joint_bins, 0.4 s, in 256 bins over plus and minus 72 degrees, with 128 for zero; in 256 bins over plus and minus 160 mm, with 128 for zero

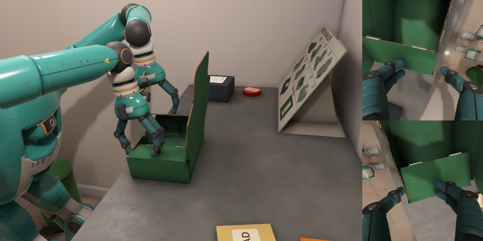R joints 142 56 -91 99 104 -86 77, 536 -87 934, 17 -7 -98, 98 -10 18, 63, tips 0 -45 146, 12 34 146, -12 36 145. L joints 148 61 -96 102 110 -84 79, 516 100 957, 16 3 -99, -97 -17 -16, 73, tips 0 46 145, 12 -44 146, -12 -44 147. Torso joints 330. Base. Camera 829 -660 1321, -28 85 -44, 96 28 -7

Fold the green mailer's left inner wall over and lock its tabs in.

128 128 128 128 128 128 128 97 128 128 128 128 128 128 128 128 128 123 128 127 130 124 132 129 149 128 128 128 128 127 128 128 128 128 128 128 128 128
